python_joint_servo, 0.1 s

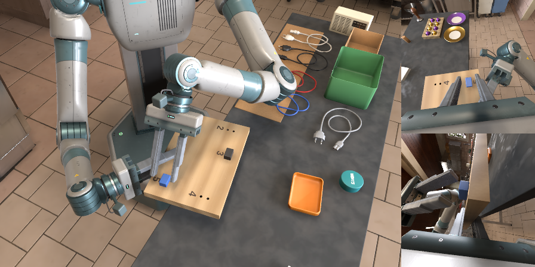R joints 29 15 -8 86 -70 95 23, 570 -64 89, -22 98 1, 0 0 -100, 20. L joints 67 8 -58 104 -133 95 39, 650 -111 138, 45 -35 -82, -61 -79 0, 42. Torso joints 559. Camera 1147 -179 853, -63 21 -75, 31 95 0
right.servo_j([0.510, 0.257, -0.135, 1.502, -1.214, 1.656, 0.404])
right.gripper.move(0.020)
left.servo_j([1.176, 0.134, -1.018, 1.819, -2.321, 1.663, 0.687])
left.gripper.move(0.042)
torso.move(0.559)

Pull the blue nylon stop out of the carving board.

right.servo_j([0.505, 0.251, -0.128, 1.497, -1.202, 1.656, 0.388])
right.gripper.move(0.000)
left.servo_j([1.150, 0.141, -1.036, 1.819, -2.345, 1.638, 0.683])
